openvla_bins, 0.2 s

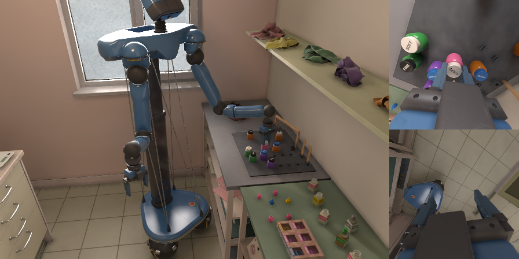R -287 294 1414, 2 90 44, -70 33 -63, 94. L 459 81 1831, 2 87 50, 86 -27 43, 35. Base. Camera 1947, -2 -87 -50

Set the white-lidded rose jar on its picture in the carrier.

128 128 128 128 128 128 255 122 97 131 128 137 133 0 128 128 128
